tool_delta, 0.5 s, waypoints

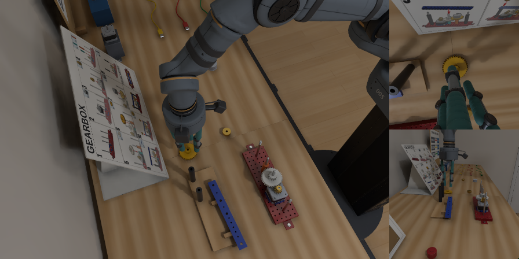R -53 809 407, 1 100 0, -82 1 57, 32. Base. Camera 868, -4 87 49, 100 5 0

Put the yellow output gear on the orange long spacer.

R502509509499501500500 B500501500
